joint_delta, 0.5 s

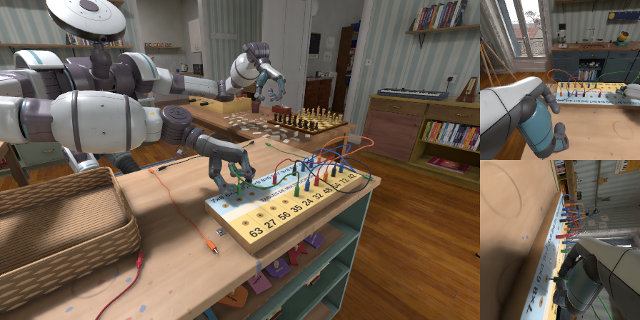R joints 126 38 -101 103 25 -52 22, 911 -74 67, 67 -37 -65, 54 84 8, 0, tips 24 43 133, 27 69 136, 9 56 78. L joints 91 65 -32 107 81 -73 45, 761 332 223, 1 -47 -88, -100 -3 1, 11, tips 24 -36 134, 26 -81 135, 9 -54 93. Torso joints 280. Camera 1193 -467 372, -53 74 -41, 82 58 -2

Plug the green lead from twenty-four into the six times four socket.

R490500501503487497506500t500504498i501494497m500500500 L500500500500500500500501t500500500i500500500m500500500
